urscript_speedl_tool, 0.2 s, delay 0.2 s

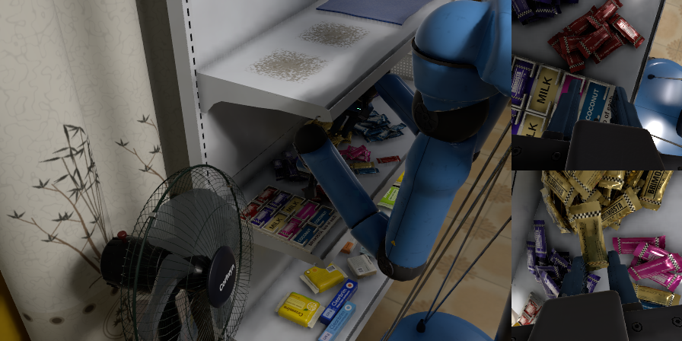R 213 875 1443, -42 90 9, 90 40 19, 26. L 135 848 1145, 20 87 46, 89 3 -46, 37. Base. Camera 1669, -3 57 82, 100 5 0

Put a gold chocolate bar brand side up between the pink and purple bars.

speedl(in_tool([-0.144, -0.072, -0.017, 0.72, -0.40, -0.39]), a=5) # right
rq_move(210) # right
speedl(in_tool([0.043, -0.003, -0.031, -0.18, 0.70, -0.72]), a=5) # left
rq_move(155) # left
set_base([0.000, 0.000, 0.00])
